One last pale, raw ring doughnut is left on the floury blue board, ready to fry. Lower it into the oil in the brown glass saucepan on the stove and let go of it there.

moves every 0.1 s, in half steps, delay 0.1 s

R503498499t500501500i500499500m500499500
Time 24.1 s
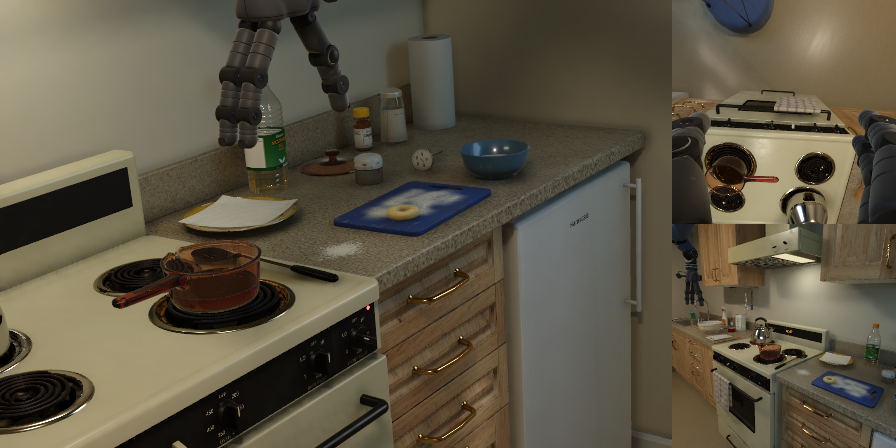C518 R480567571500600500437500422153t500408677i515590678m485590678e566453638

R506502517t500509500i500491500m500491500
R513510543501500503500t500512500i500488500m500488500
R518516574503500504500t500511499i500489499m500489499
R524522593503500504500t500508499i500490499m500490499e522500572
R525526603503500504500t500506500i500489500m500489500e526500576
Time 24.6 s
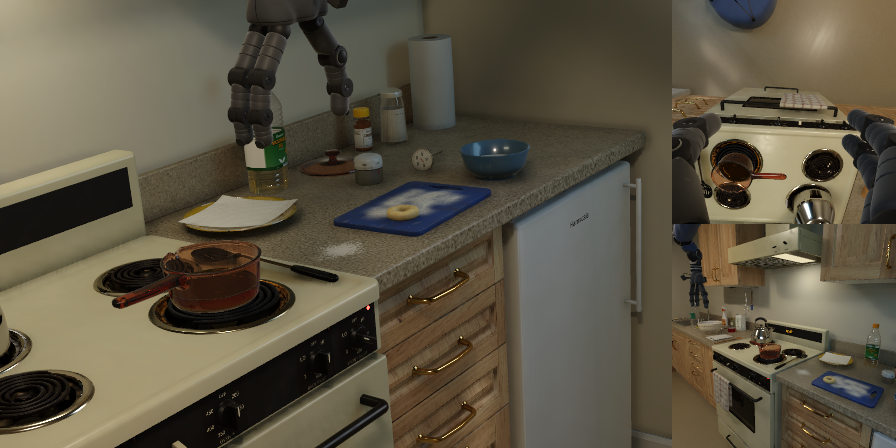C518 R483570582499600501437500422133t500421677i515577678m485577678e568453646

R526526606503500504500t500506500i500488500m500488500e529502580
R527526604504500505500t500506500i500488500m500488500e530504578
R525526603t500507500i500488500m500488500e530506574
R526526601505500503500t500508500i500488500m500488500e530506569
R525526603505500503500t500508500i500488500m500488500e533508568
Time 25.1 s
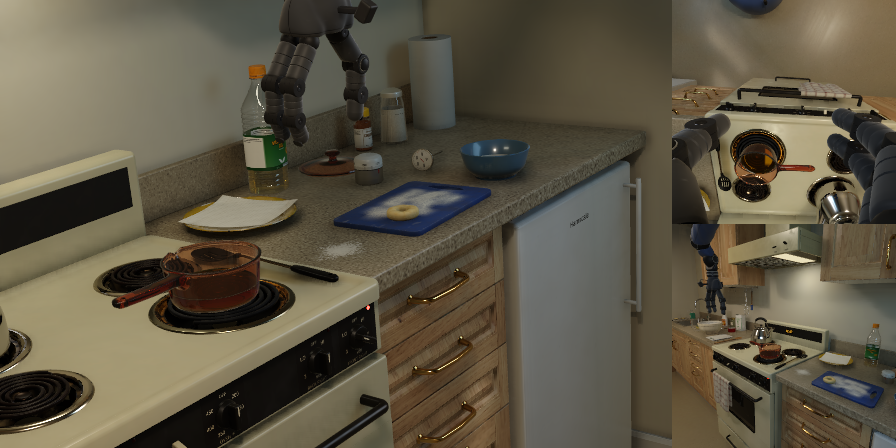C518 R489578610495600503437499422106t500431677i515559678m485559678e577453667

R524526602504500505500t500509500i500488500m500488500e534510567
R524528602t500509500i500488500m500488500e535510565
R524526602505500503500t500510500i500488500m500488500
R524526602504500505500t500510500i500488500m500488500
R522526601504500505500t500510500i500488500m500488500e539516562
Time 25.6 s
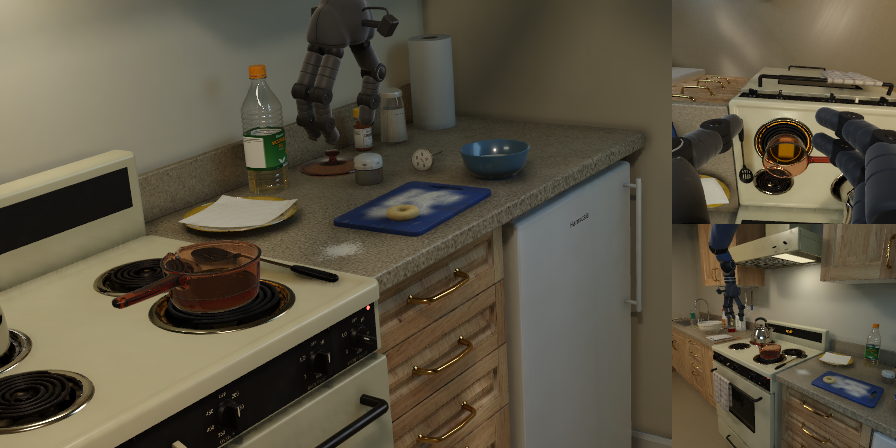C518 R496586638492599506438500422074t500445677i515541678m485541678e587454685

R523526604504502505500t500512500i500488500m500488500e540514556
R524526602505500503500t500512500i500488500m500488500e539516553
R525526600505500503500t500512500i500495500m500495500e540520556
R523526599504500505500t500512500i500495500m500495500e541520554
R522526601504500505500t500512500e542520553
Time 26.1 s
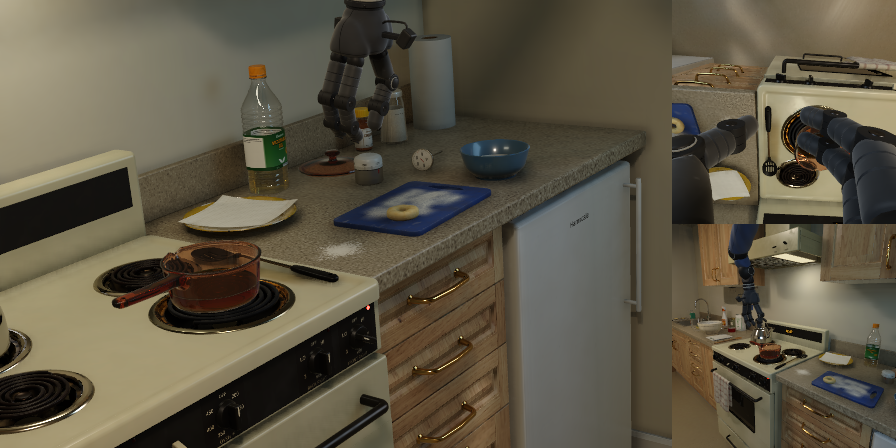C518 R502594666488599509437500422042t500462677i515526678m485526678e599458701

R524528602504500505500t500501500i500498500m500498500e542522553
R524526602t500507498i500492498m500492498e545544568
R524526602504500505500t500505500i500499500m500499500e548558574
R525528603t500508498i500496499m500496499
R524528602505502503500t500514496i500492497m500492497
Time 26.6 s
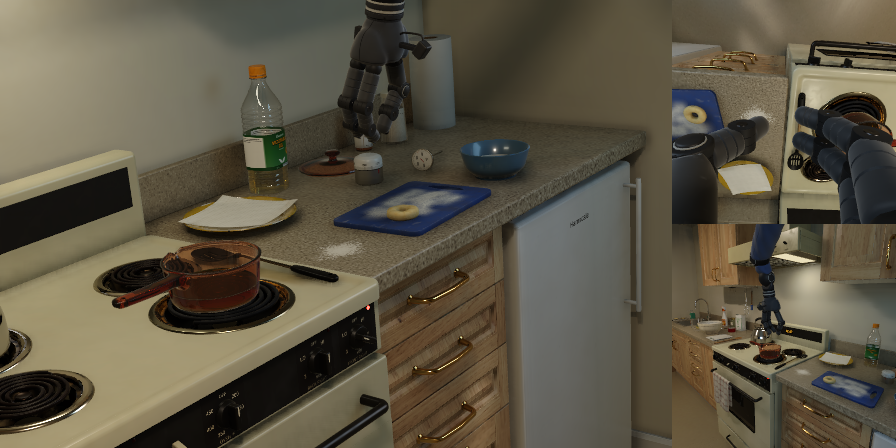C518 R508602694484598512438499422025t500474676i515521677m485521677e612466717

R522524601506502506500t500501500i500501500m500501500e549558561
R523524599t500497502i500505502m500505502e553560561
R525528603504500505500i500507502m500507502e552556554
R524526602504500505500e552566554
R523526599504500505500
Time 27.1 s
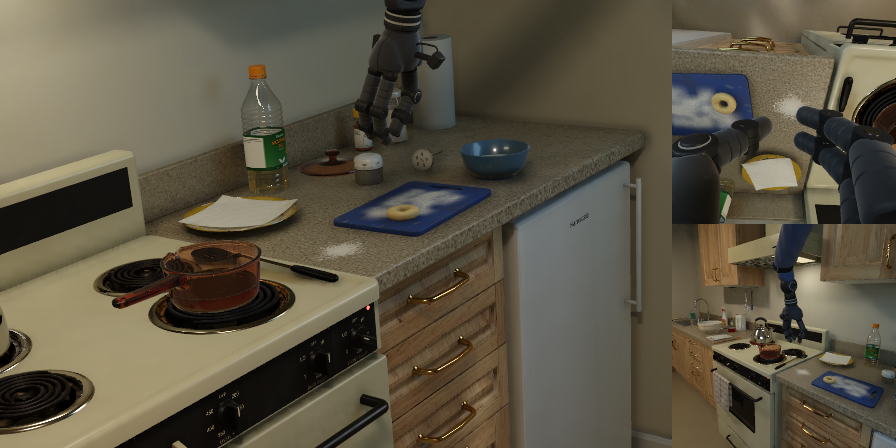C518 R514610723481597515437499422025t500476676i515523678m485523678e625478731

R524526602504500505500
R522526601506500506500e548554538
R523526599e548564538
R526526599505500503500e543554530
R520522589504500505500e534536521
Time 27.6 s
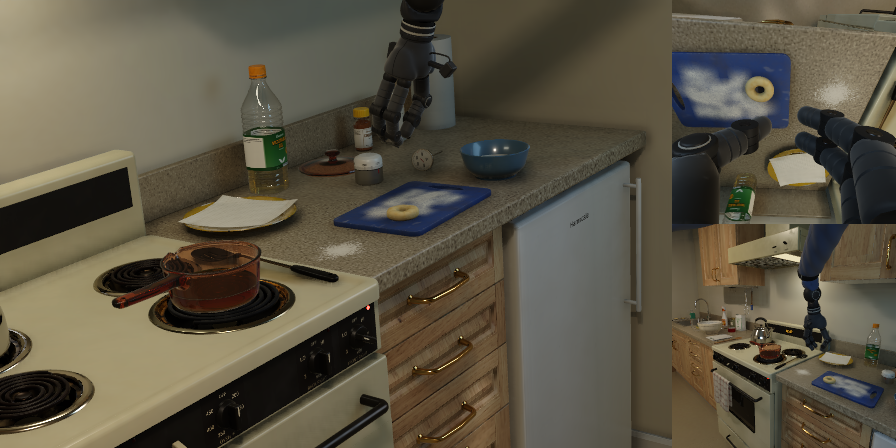C518 R520617750478596517438500422026t500475677i515524678m485524678e639493742

R516516570504500505500
R511508543
R506500515
hold
hold
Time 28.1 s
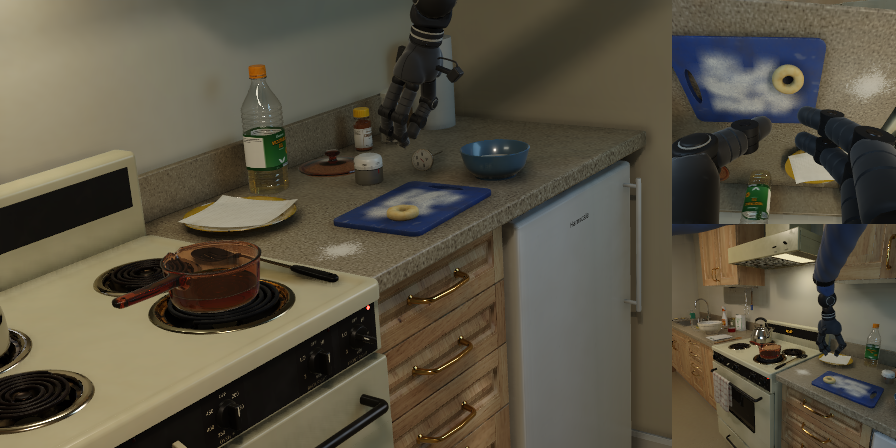C518 R523621764476595519438500422026t500475677i515524678m485524678e646498746

hold
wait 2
R498494495
R499494493
hold
hold
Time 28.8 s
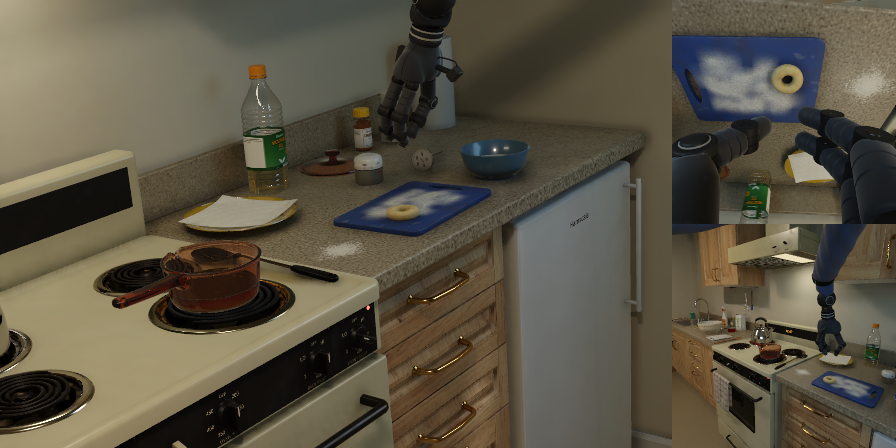C518 R523621763476595519438500422026t500475677i515524678m485524678e645498746

hold
R494518494497502494500
R486542492491502488500
R478564490486500483500e421536486
R476572489484500480500e409546482
R477576487485500478500e408572484
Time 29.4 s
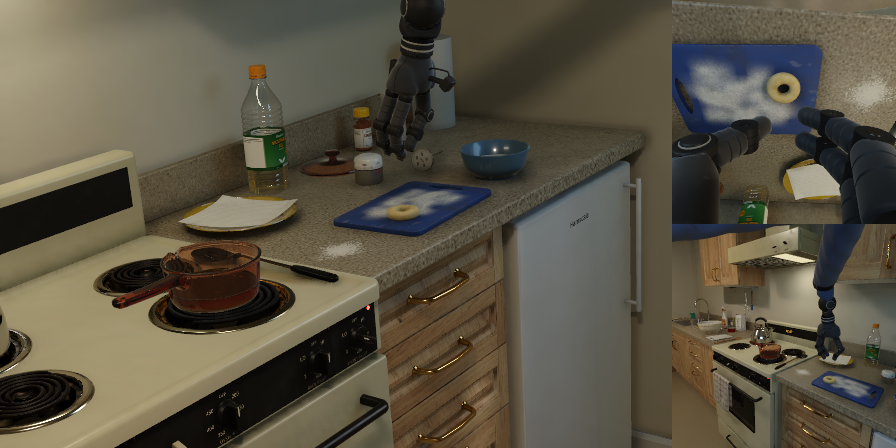C518 R521629762483598513437500422026t500475677i515524678m485524678e636502744

R479576488486500481500e416580483
R485578490488500484500
R490572492492500489500
R494560494497500494500
R499546497
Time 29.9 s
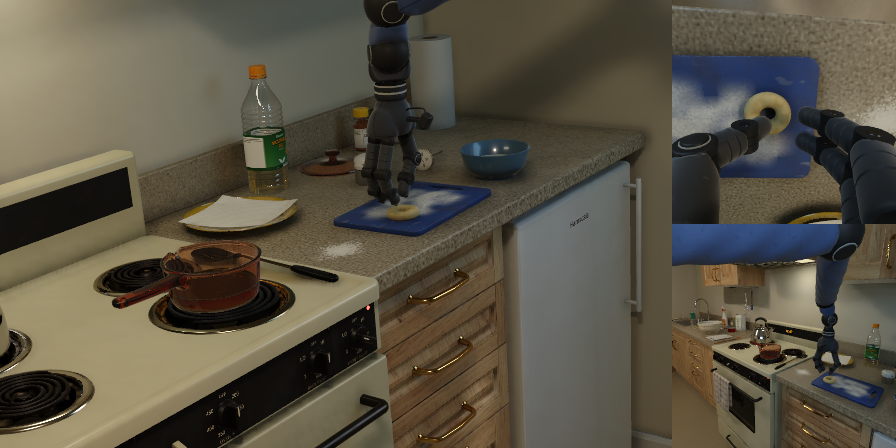C518 R516650760499600501437500422026t500475677i515524678m485524678e616518740

R502530496
R502518496
R499508497
hold
hold
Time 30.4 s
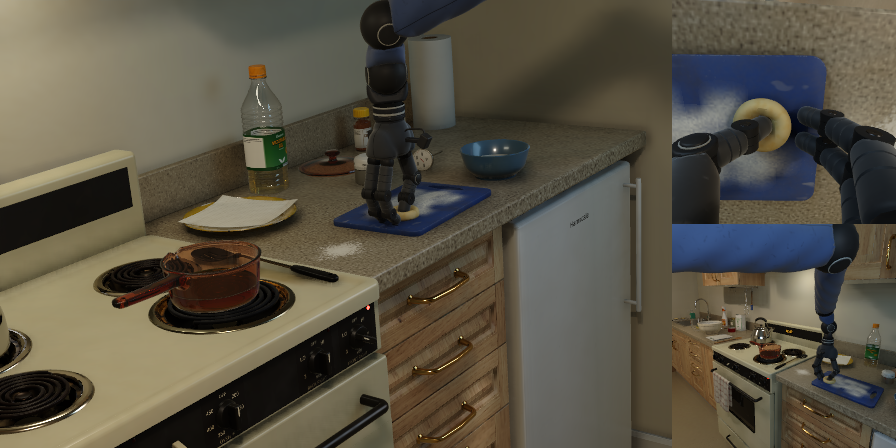C518 R516658760500600500437501422026t500476676i515523678m485524678e613523739

Rt500503500i500497500m500497500
Rt500504500i500496500m500496500
Rt500504500
Rt500504500i500496500m500496500
Rt500504500i500496500m500496500
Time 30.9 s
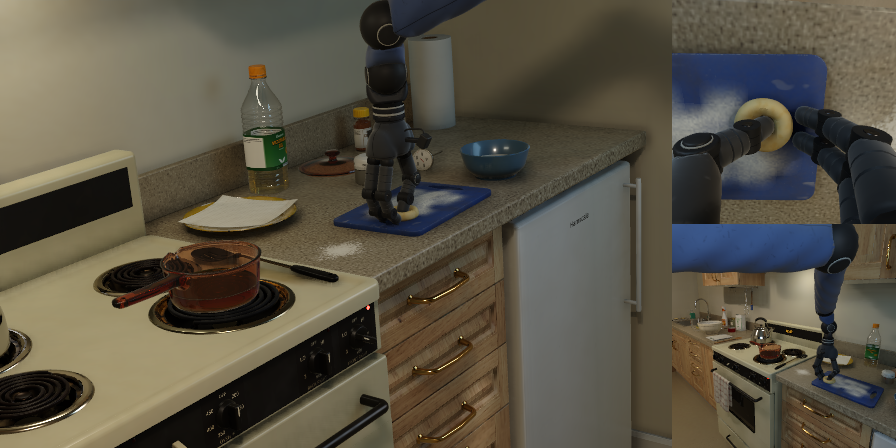C518 R516658760500600501437501422020t500478676i515520678m485520678e613524739

Rt500504500i500496500m500496500
Rt500504500i500496500m500496500
Rt500505500i500496500m500496500
Ri500496500m500495500
Rt500505500i500496500m500495500
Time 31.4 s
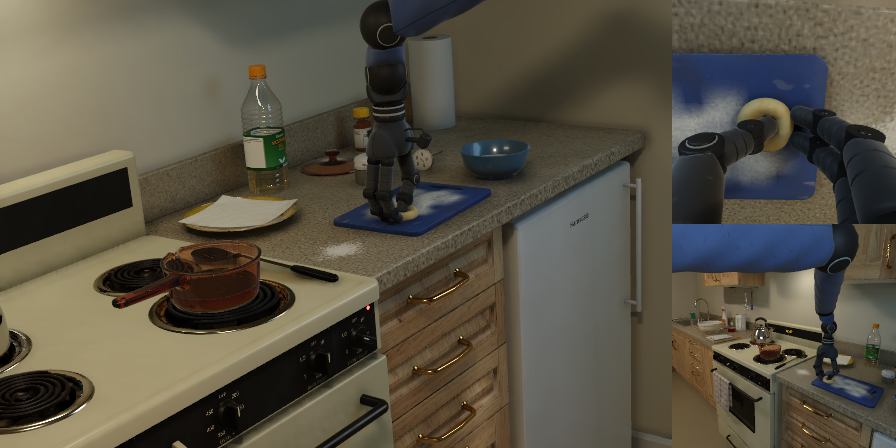C518 R516658760500600501437501422012t500481677i515515678m485516678e613524739

Rt500506500i500495500m500494500
Ri500495500m500494500
Rt500507499i500494500m500493499
Rt500502499i500493499m500492499
Ri500493499m500492499
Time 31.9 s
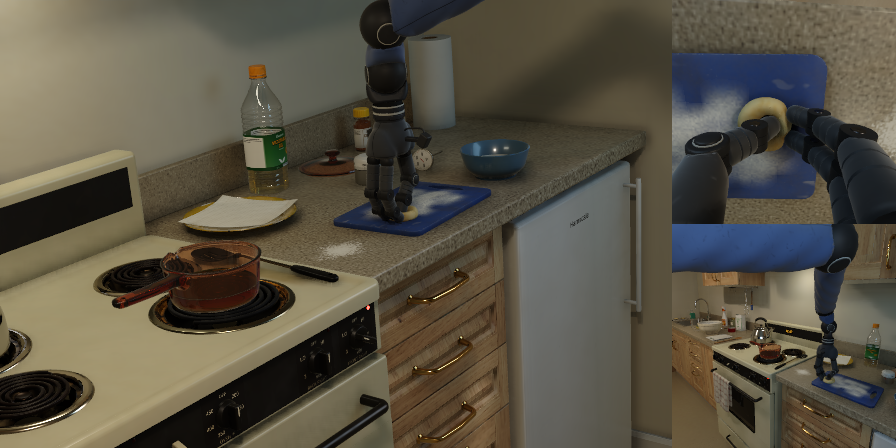C518 R516658760500600501437501422004t500484678i515511679m485511679e613523739

Ri500492499m500492499
Rt500505498i500497498m500496498
hold
R504500497t500506498
R502486496i500497499
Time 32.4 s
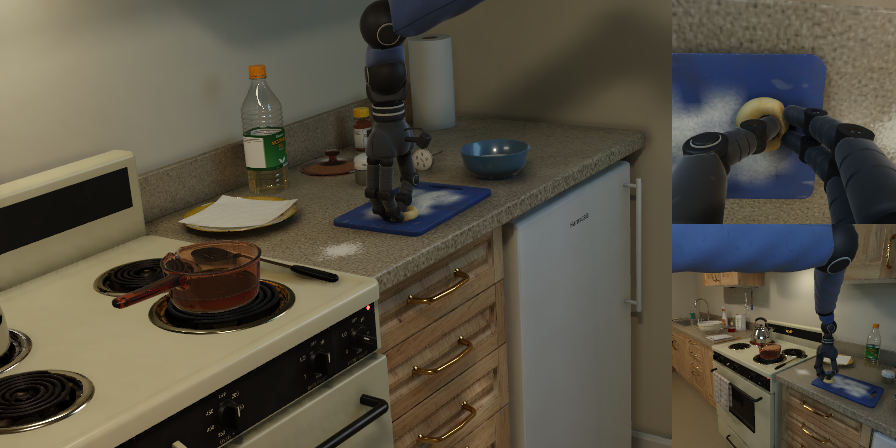C518 R516658760500600501437501422003t500484677i515509678m485508679e613524739

R502468496
R499444493499500502500e503476499
R499428490e502464496
R493422487e495464493
R488426484e490468490
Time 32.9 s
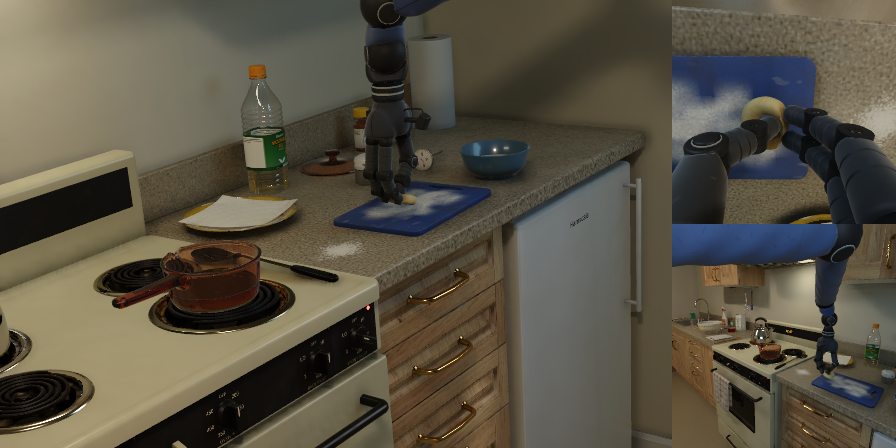C518 R516646759499600500437500422002t500484677i515508679m485508679e616517739

R485436482
R487450482
R492470489
R498486495
hold
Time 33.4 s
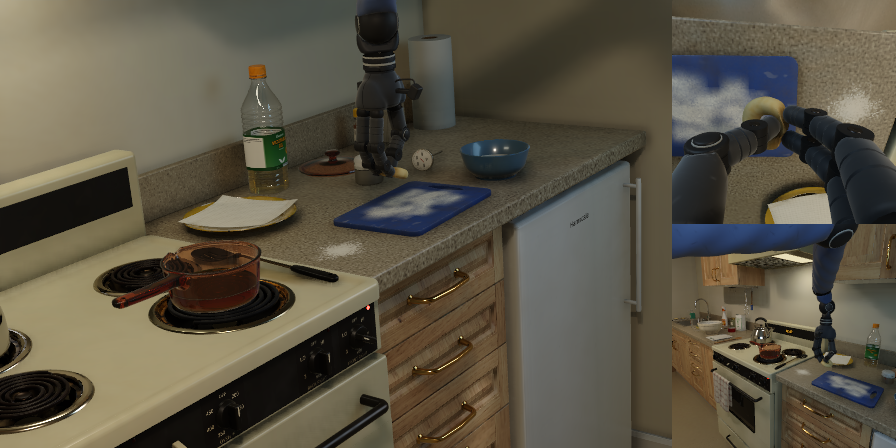C518 R513634756499600500437500422002t500484677i515508679m485508679e615509738

R502498496
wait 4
R502498496
hold
hold
hold
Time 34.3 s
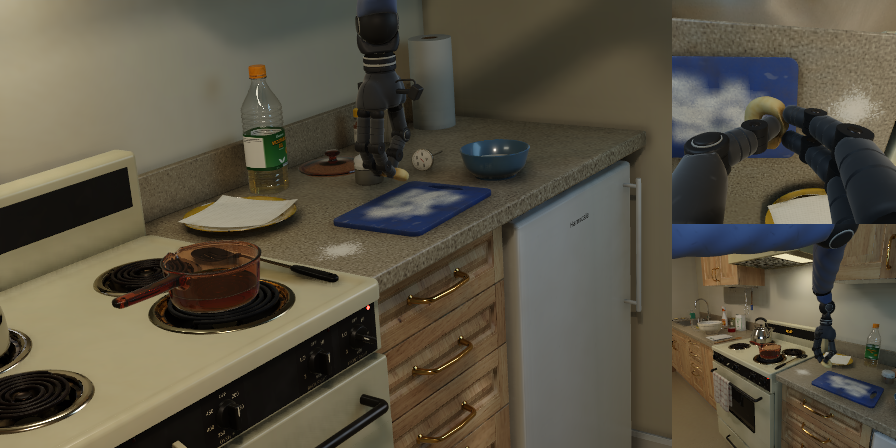C518 R513634756499600500437500422001t500485677i515508678m485508679e615509738

R483490477500498500500
R465482456499496502500
R444474432500496504500e458496477
R434472420499494506500e454492472
R428470415499492506500
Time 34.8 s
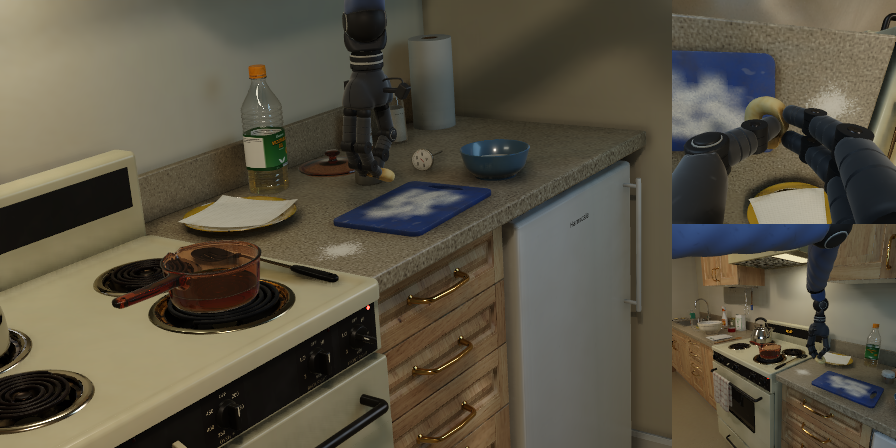C518 R504631747497600499439498421001t500485677i515508678m485508679e611508735

R426472414499492506500
R426476414499492506500
R426480411499492506500e443504462
R426484411500492509500e443504462
R424486410500492509500e444508460
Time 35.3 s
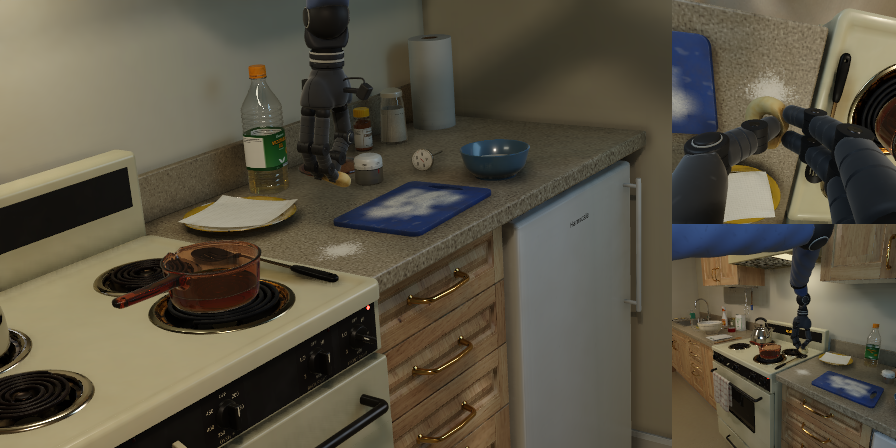C518 R484626725492600498445494416001t500485677i515508678m485508679e598507727

R426488411498492508500e444510457
R426492411498492508500
R425492413500492509500
R426496411501492507500
R426498411499492506500
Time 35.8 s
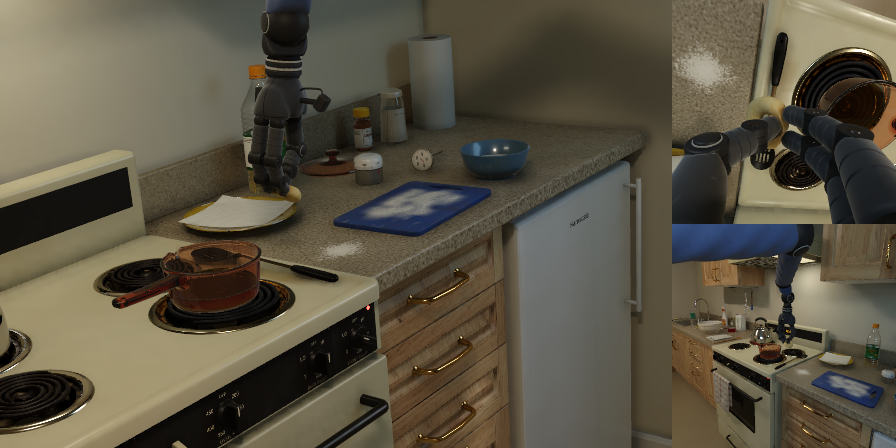C518 R464624702486599496452490413001t500485677i515508678m485508679e583508715

R426502411499494506500e435520436
R426506414500496504500e434520429
R430508416e434524425
R443508430
R458506447501500503500
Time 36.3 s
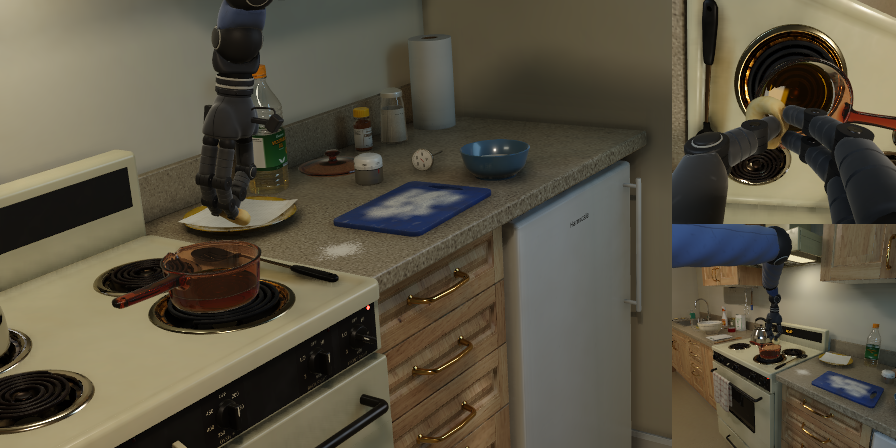C518 R444626680484599495456488411001t500485677i515508678m485508679e566512698

R479502472
hold
hold
hold
R500498496
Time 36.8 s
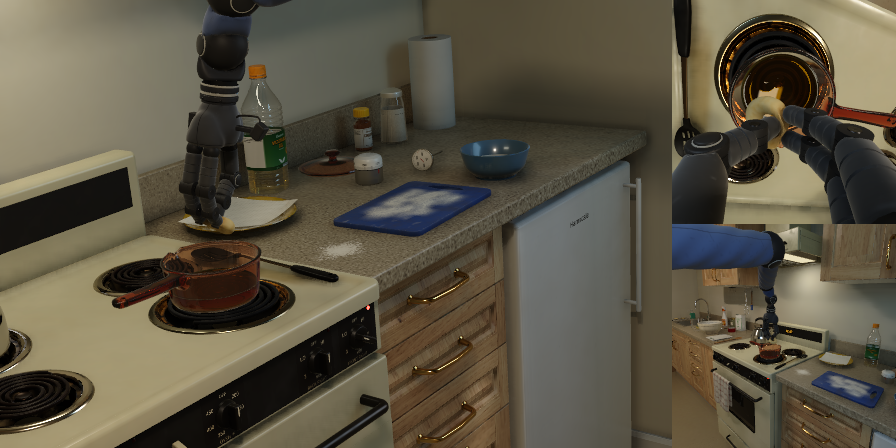C518 R440627675482598495456488411001t500485677i515508678m485508679e562514692

R498500495
R494518490
R488540484
R486560481
R486568483
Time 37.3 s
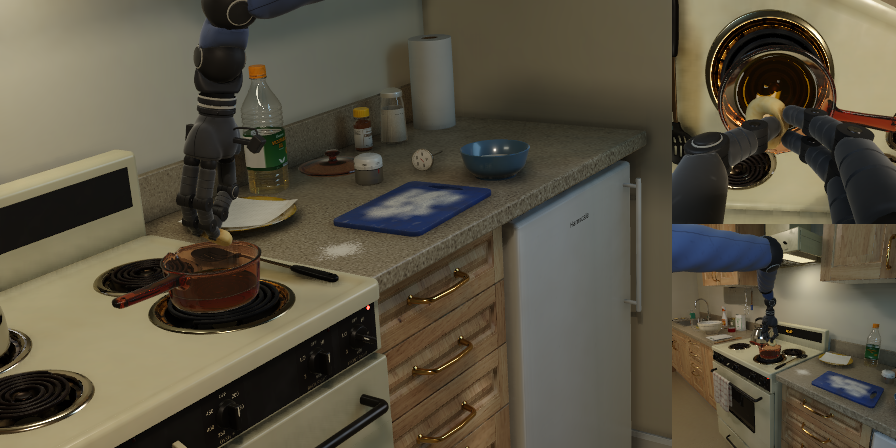C518 R438633673483598495456488411001t500485677i515508678m485508679e560517690

R492564489
R496552495
R499534497e491526491
R502522496
R502510496
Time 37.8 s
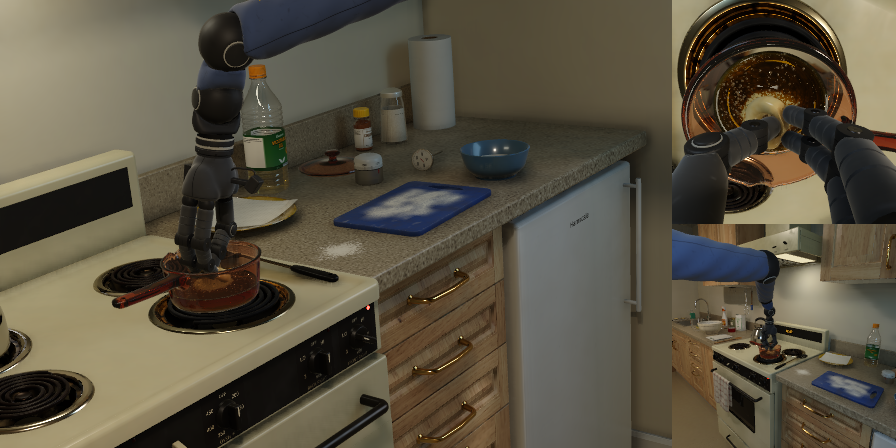C518 R436647672483598495456488411001t500485677i515508678m485508679e556527687

hold
R501498498
hold
Ri500498499
Rt500500499i500502499m500502499
Rt500493500i500512500m500511500
Rt500487500i500518500m500518500
Rt500488500i500517500m500517500
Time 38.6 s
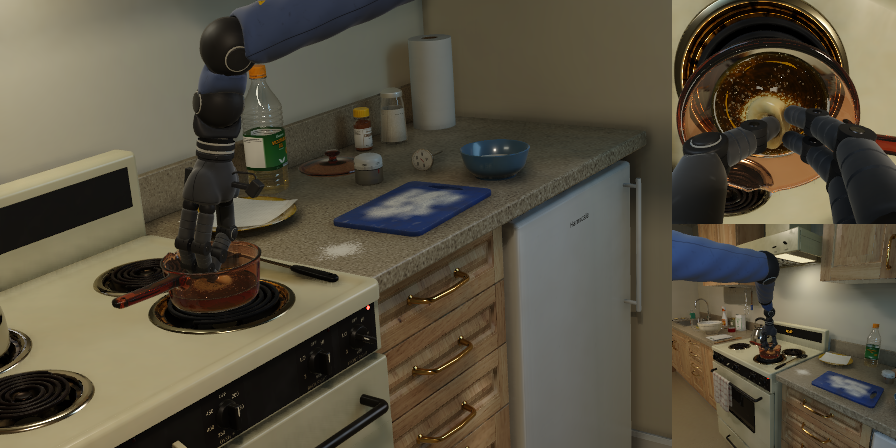C518 R436648672482598495456488411005t500483677i515511678m485511678e556528687

hold
hold
hold
R502494496
R502472496
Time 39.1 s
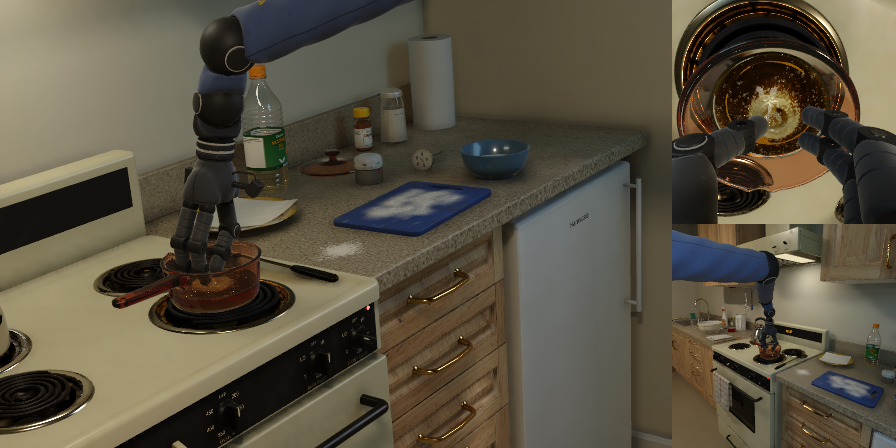C518 R436648672482598495456488411034t500471677i515528678m485528678e556528687

R504444497
R515416494
R530402491
R555406487e538432539
R575420480
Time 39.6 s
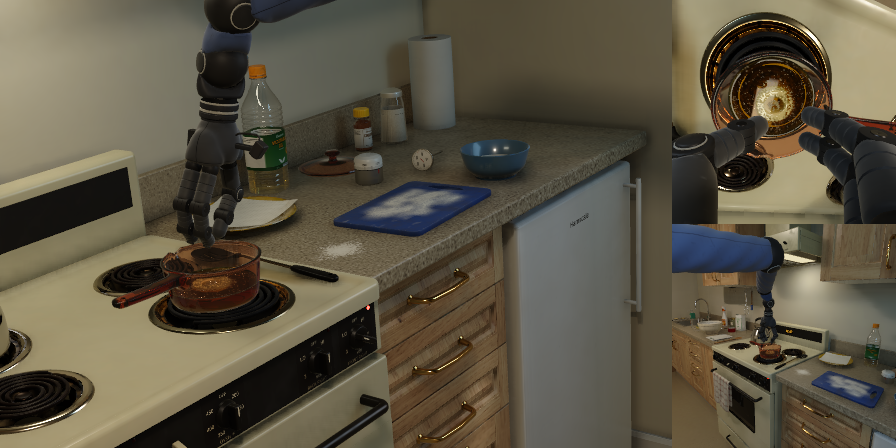C518 R440630671482598496456488411034t500471677i515528678m485528678e560518691

R590436477
R594446474
R582460476
R563468480
R537484486499498497500
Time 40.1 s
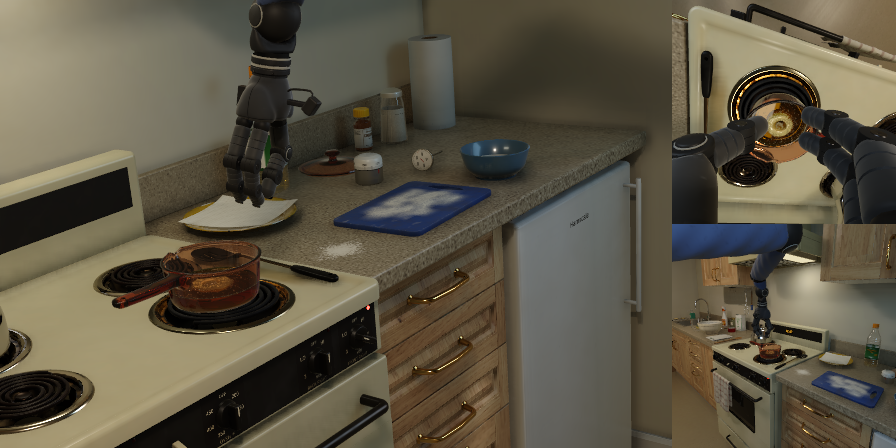C518 R462615666481598496456488411034t500471677i515528678m485528678e576504707

hold
hold
hold
hold
R504496497
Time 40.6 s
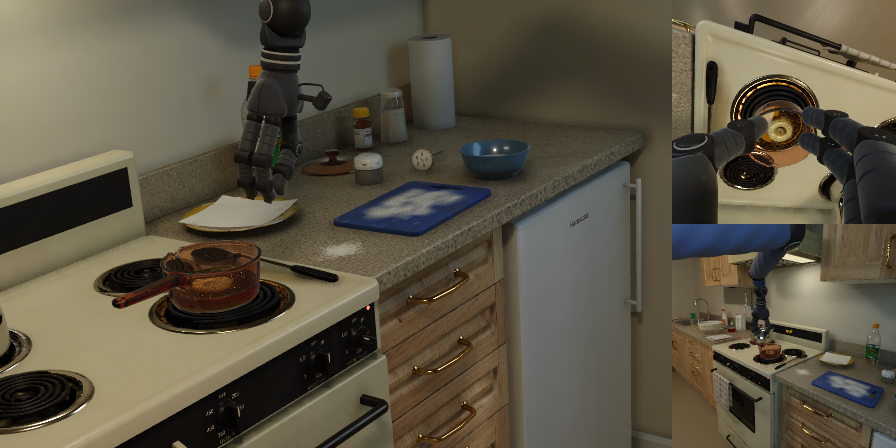C518 R465614665482598495457488411034t500471677i515528678m485528678e579503709

hold
hold
hold
hold
hold
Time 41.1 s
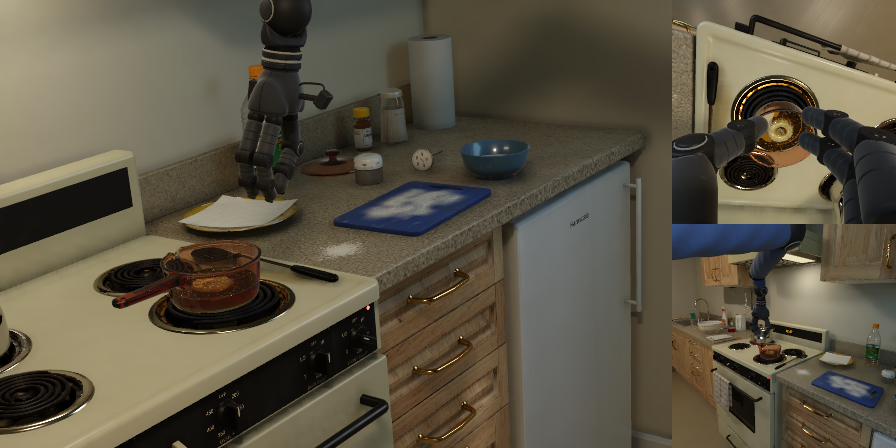C518 R465614665482598495457488411034t500471677i515528678m485528678e579502709

hold
hold
hold
hold
hold
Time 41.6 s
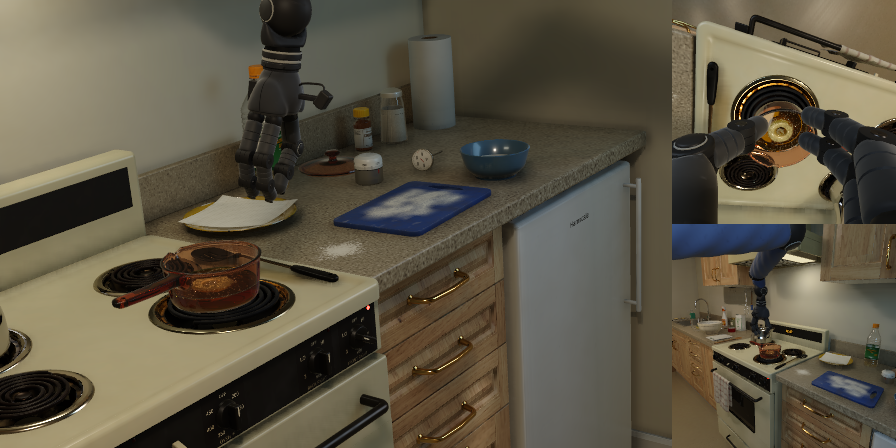C518 R465614665482598495457488411034t500471677i515528678m485528678e579502709

done
